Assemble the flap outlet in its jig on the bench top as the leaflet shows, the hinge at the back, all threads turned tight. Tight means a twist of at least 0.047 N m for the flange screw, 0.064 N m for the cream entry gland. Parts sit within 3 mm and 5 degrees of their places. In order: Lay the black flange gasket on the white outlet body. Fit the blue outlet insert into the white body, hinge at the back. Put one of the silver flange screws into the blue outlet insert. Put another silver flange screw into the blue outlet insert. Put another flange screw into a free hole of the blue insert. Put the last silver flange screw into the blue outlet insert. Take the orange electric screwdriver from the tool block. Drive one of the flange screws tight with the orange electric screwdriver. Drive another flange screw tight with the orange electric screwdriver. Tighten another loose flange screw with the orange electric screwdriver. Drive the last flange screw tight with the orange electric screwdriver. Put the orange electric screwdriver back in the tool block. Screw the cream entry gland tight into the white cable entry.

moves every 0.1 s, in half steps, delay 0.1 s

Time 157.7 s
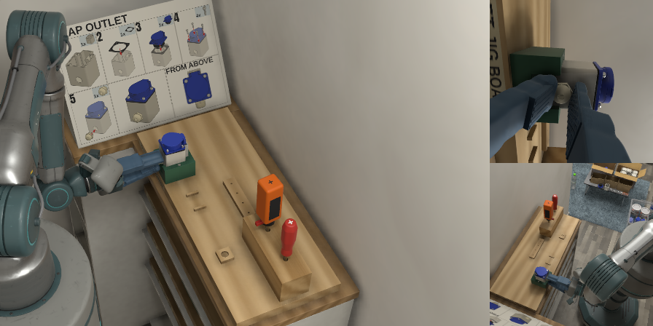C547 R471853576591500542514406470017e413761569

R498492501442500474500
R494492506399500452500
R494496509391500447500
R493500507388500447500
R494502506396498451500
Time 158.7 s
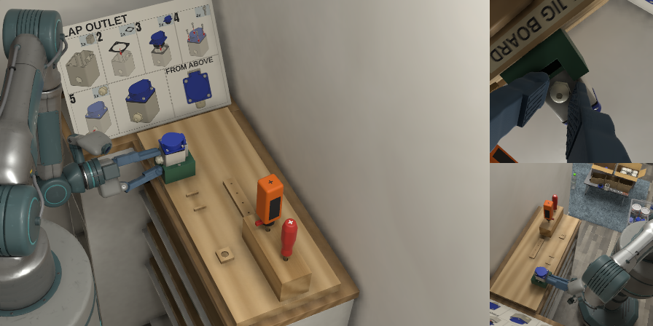C547 R470853579591500541474421556025e411760569

R504500495509498503500
R504498492546500522500
R505496489585500542500
R507496488605500551500
R506498487609502553500
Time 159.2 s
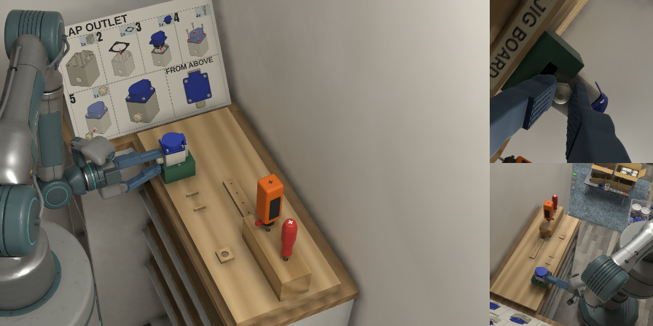C547 R471853578590500543486405528017e412761569

R506500487610502555500
R505502489596502547510
R501498494522502512507
R496492501441500472500
R494492506396500451500
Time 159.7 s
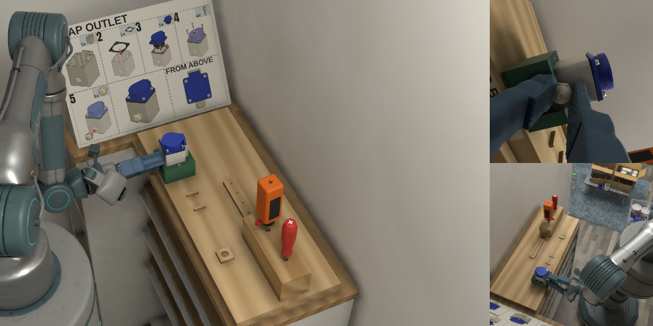C547 R472853576591499542520413455022e413762569

R495496511388500447500
R494500509388500447500
R494502506398500450490
R498502501434500469500
R502502499483498492500
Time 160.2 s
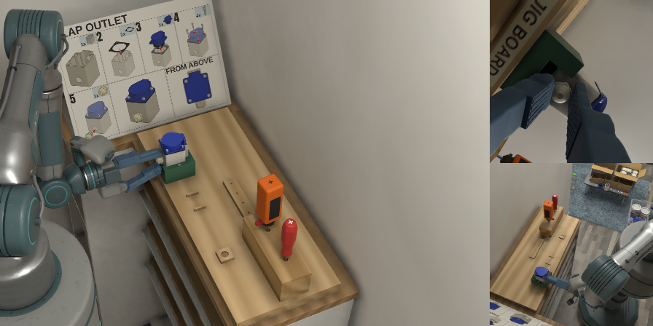C547 R470853578591500542478414546018e411761569

R506498494541498519500
R506496491587500541500
R507496488607502554500
R507498488613502555500
R507500488613502555500
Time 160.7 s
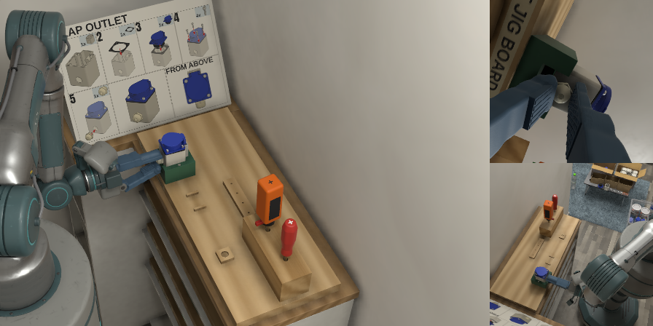C547 R471853577590500543495401510017e412761569

R505500489598500548508
R501496494524500511500
R497492502442500474500
R494492506399500452500
R493494507391500447500
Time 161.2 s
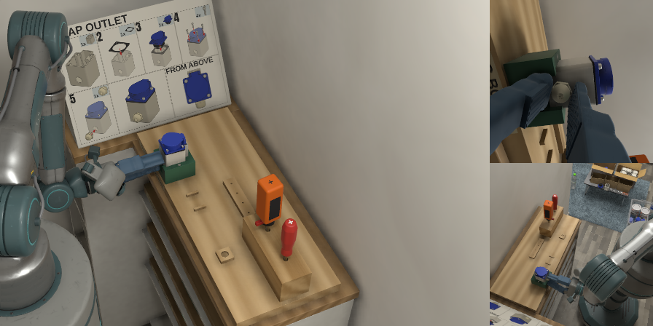C547 R472853576591500542514405470025e413761569

R493500507390500445500
R496502508398500450489
R499504503433500467500
R503502498480500492500
R504500492540500521500
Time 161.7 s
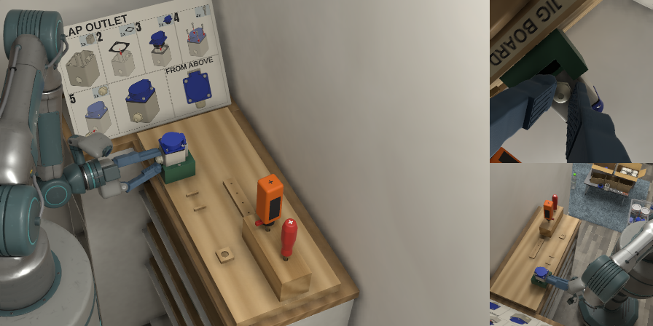C547 R470853579591499542474420554017e411761569

R505496489587500541500
R507496488608500551500
R507498488613500555500
R507500488613500555500
R505500489598502548508
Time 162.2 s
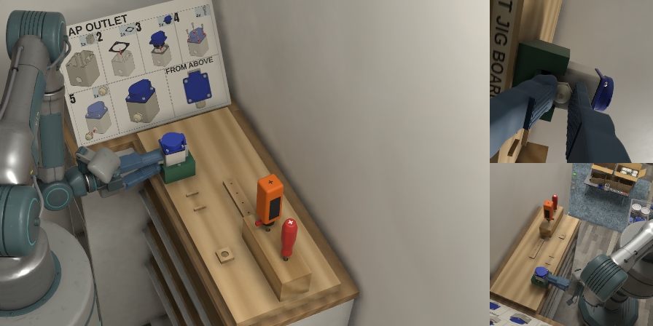C547 R471853577590499543504401490017e413761569

R501496494523502513500
R496492501442500474500
R494492506399500452500
R494496509391500447500
R494500509391500447500
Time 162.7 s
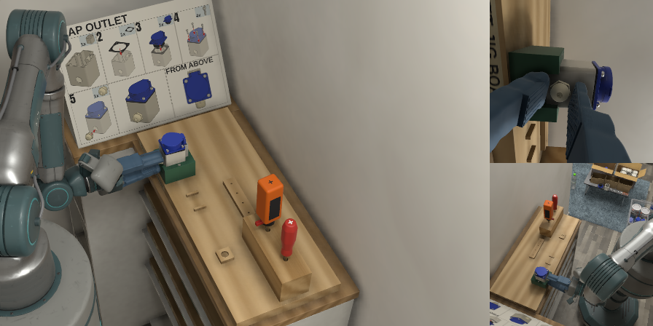C547 R471852577591500542504401490025e412760569

R494502506398498450500
R497502502433498467500
hold
R501498497496500498500
hold
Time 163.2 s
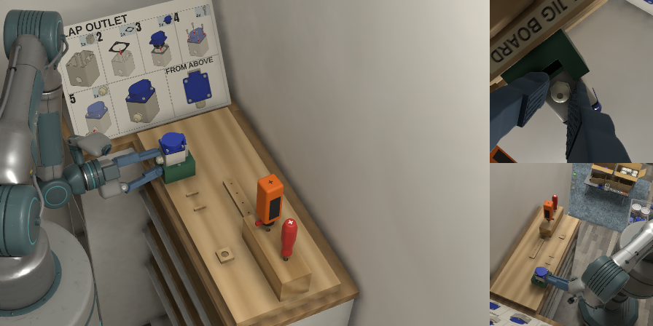C547 R470853579591500542474421556025e411761569

hold
R501498497501500502489
R502500496508500504500
R506498494545500521500
R506496491585502542500
R507498488606502552500
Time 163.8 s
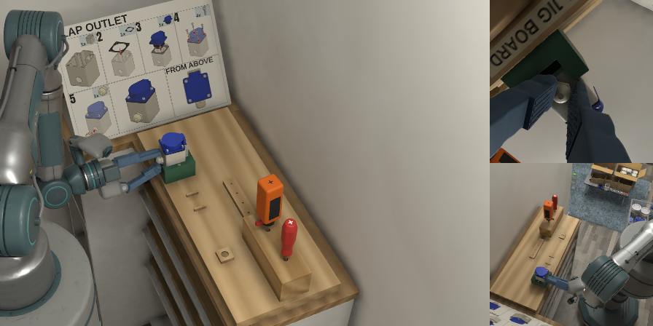C547 R470853578591499542478414545017e412761569

R507498488612502553500
R507500488612502553500
R505502489598500548508
R501498494523500513500
R497492502442500474500
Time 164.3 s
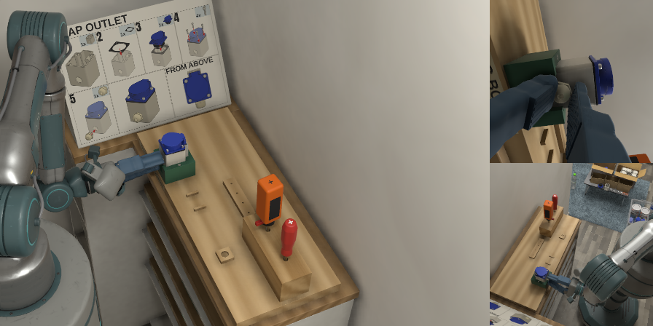C547 R472853576591499542521413454017e413762569

R493492507399500452500
R494494509388500447500
R493500507388500447500
R494502506398500450490
R499504503434498469500
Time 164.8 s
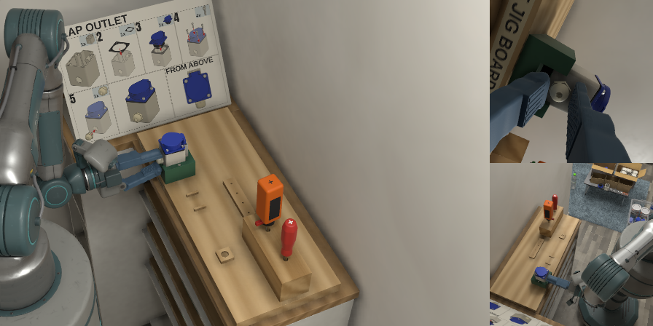C547 R471852578591500542486406530024e411760569

R503502498482498490500
R504498492541500519500
R505496489585502542500
R507496488606502552500
R507498488612502553500
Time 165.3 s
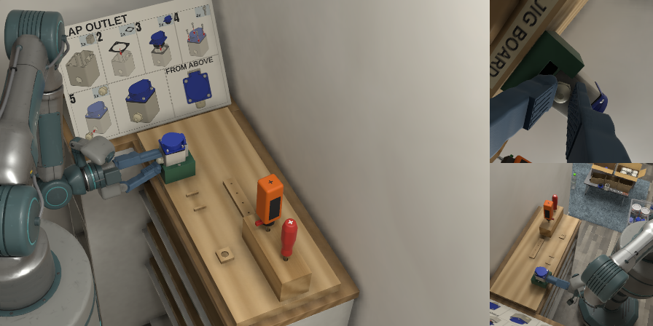C547 R471853578591500542486405529017e412761569

R507500488613502555500
R505502489598500548508
R501498494525500512500
R497492502442500474500
R493492507399500452500
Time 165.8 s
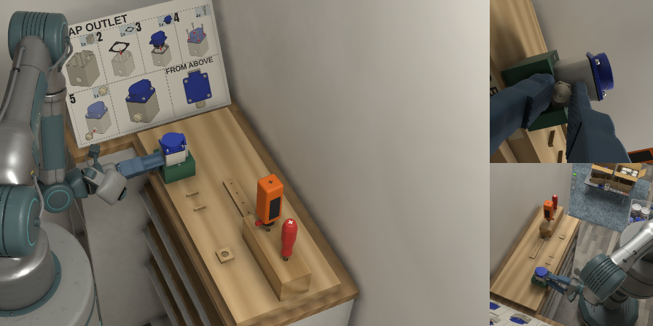C547 R472853576591499543520413455023e413762569

R493494507391500447500
R493500507388500447500
R496502508396500451490
R499504503434498469500
R503502498482498490500
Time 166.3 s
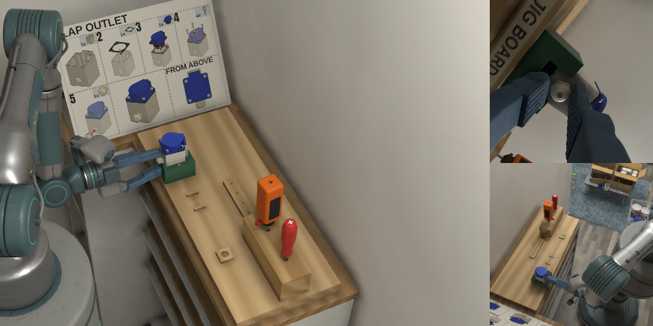C547 R470853578591500542479414547024e411760569

R504498492541500519500
R505496489587502541500
R507496488609500553500
R507498488612500553500
R506500487612502553500
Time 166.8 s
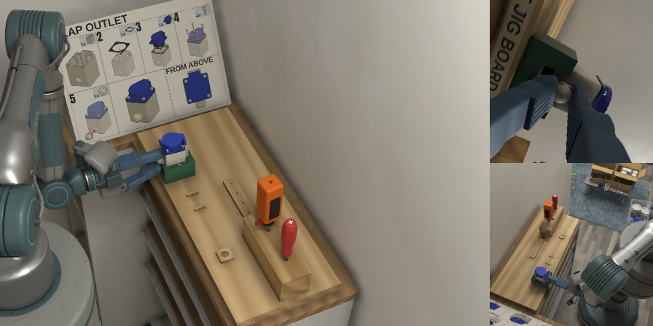C547 R471853577591499542495401509016e412761569

R505500489596502547508
R501496494522500512500
R496492501442500474500
R493492507399500452500
R492494510388500447500
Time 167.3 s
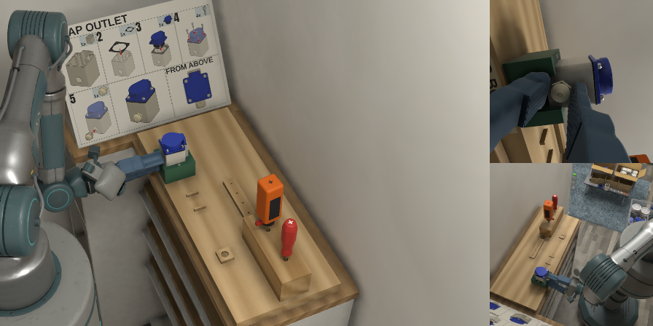C547 R472852576591500542514406470024e413761569

R494500509388500447500
R494504506398500450500
R497502502434498469500
R499498498475498488500
hold
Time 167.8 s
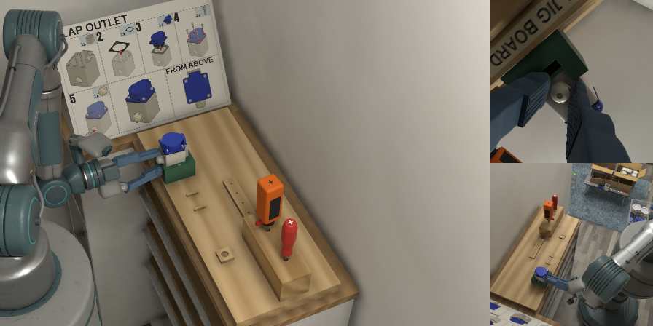C547 R470853579591500542475420554024e411761569

R501498497
R499498498500500500490
R501500497
R502500496508500504500
R506498494545500521500
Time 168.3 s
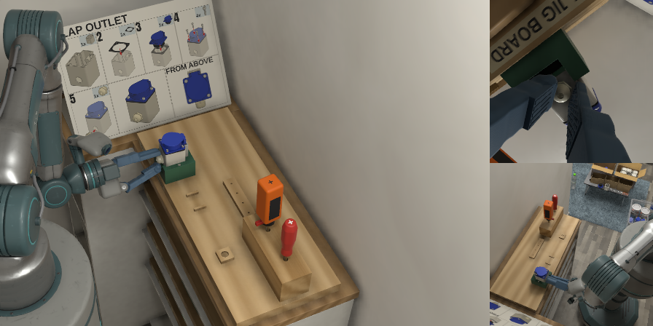C547 R470853579591500542474421556015e411761569

R506496491586502539500
R507496488608502551500
R507498488612500553500
R507500488612500553500
R505500489597502549510
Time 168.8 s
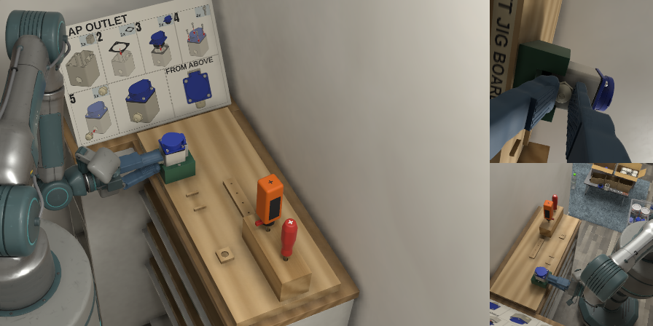C547 R471853577591499542504401489015e412761569

R501496494522502512500
R496490501441500472500
R494492506399500452500
R494496509389500448500
R494500509388498447500
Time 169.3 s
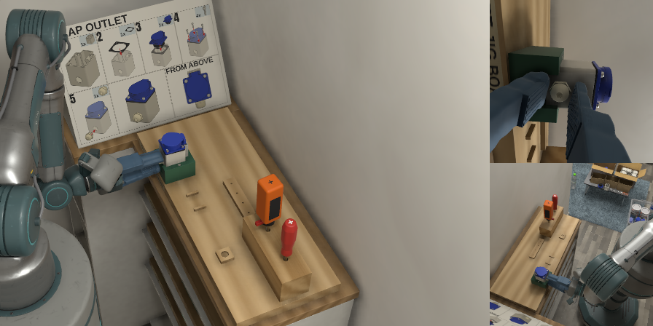C547 R471852577591500542505401490025e412760569

R494502506396498451489
R499504503436498468500
R502502499481500489500
R504498495527500511500
R504496492556500528500
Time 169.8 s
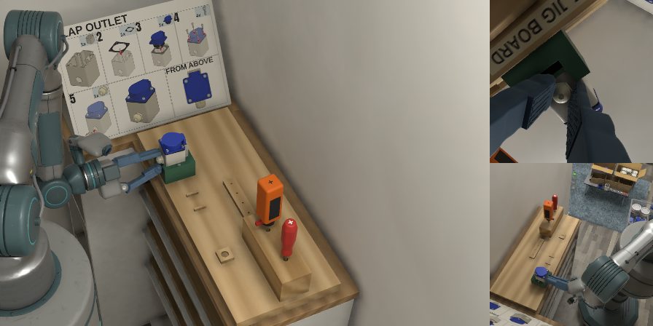C547 R470853579591499542474420555015e411761569

R503496491571500535500
R503496491575502537500
R505496489575502537500
R503496491566502531509
R501494494521500510500
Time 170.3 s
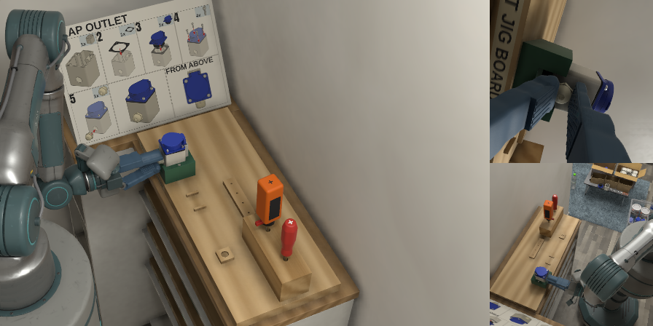C547 R471853577591500542501400499015e412761569

R497494499472500487500
R494496502446500473500
R495498503444500472500
R498498501465500483500
hold
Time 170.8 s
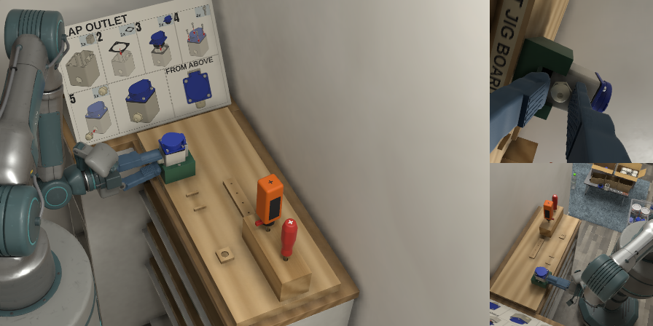C547 R471852578591500542492402516024e412760569

hold
R498498497500500500500
hold
R501498497500500500497
hold
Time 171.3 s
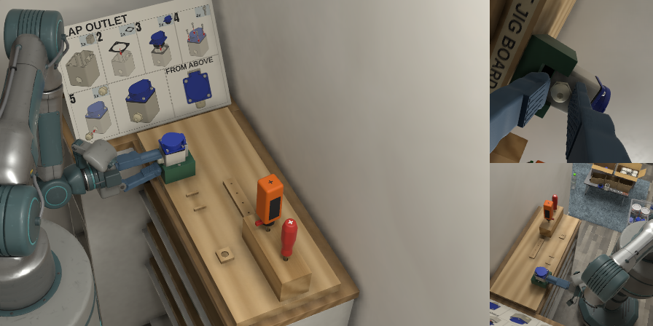C547 R471853578591500542490403522024e411760569

R503498498
R503500498
R504500499
R503500498
R503500498500500500491
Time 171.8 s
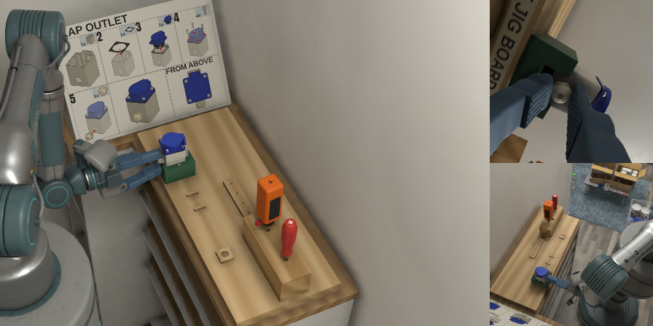C547 R471853578591500542489403522021e412761569

hold
hold
hold
R503500498501500502500
R502500496512500507500
R504500495523500513500
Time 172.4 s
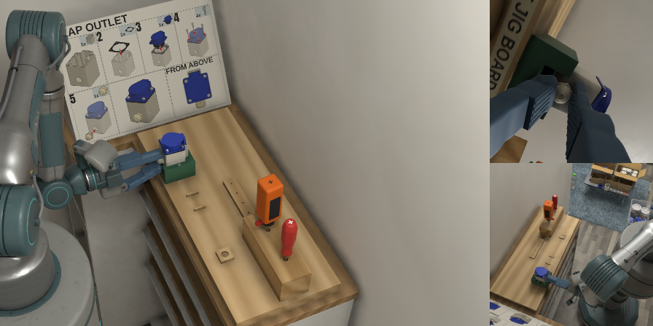C547 R471853578591499542489403521017e412761569

R504500495530500516500
R504500495532502515500
R504500495532502515500
R504500495531502518500
R504500495531500518500
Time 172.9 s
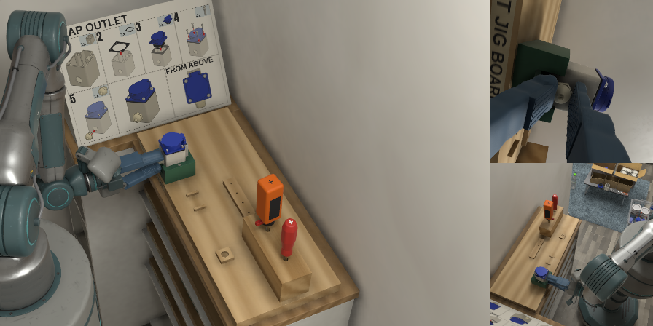C547 R472853577591499542500400497016e413761569

R504500495533500517500
R504500495532500515500
R505500497532502515500
R505500497532502515500
R502500496533500517500
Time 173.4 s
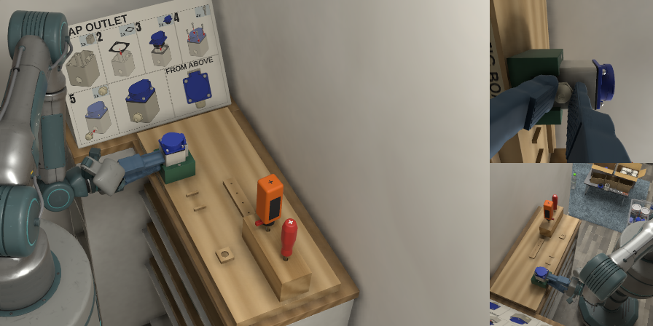C547 R472853576591499542514406470016e413761569

R503498498533500517500
R503498498530500516500
R503498498520500508500
hold
hold
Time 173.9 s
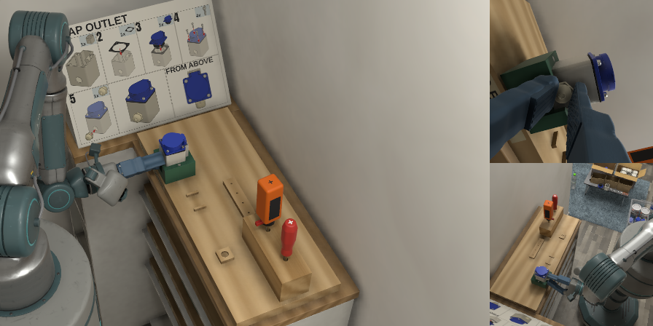C547 R472853576591499543524418448015e414762569

R502502499501502504510
R500502500501502504511
R499502498499502503500
R499498498
R498498497
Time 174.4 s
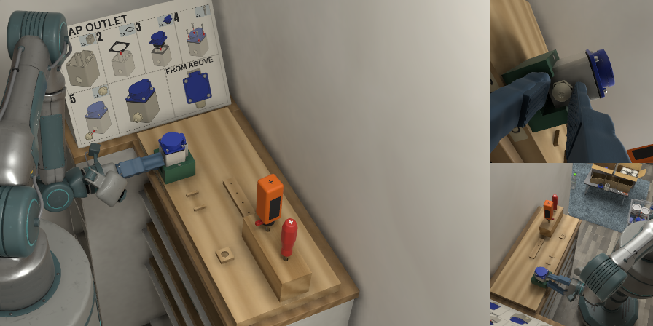C547 R472853576591500542525419447025e413761569

R491496494500500500505
R483496489
R478496485500500500530
R469492482503500501500
R462482479
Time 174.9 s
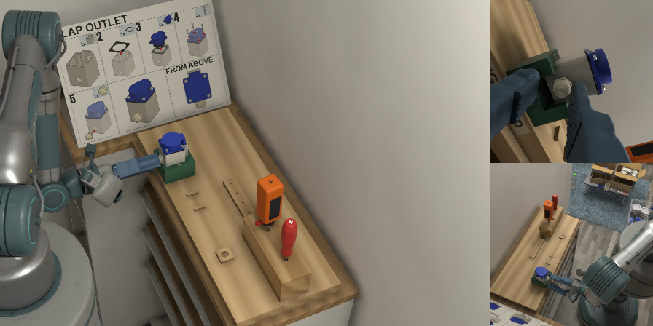C547 R469853574591501542525419448044e409761569

R461460480507502503500
R467442483511502505500
R477444487512500504500
R485458488508500502500
R494476494
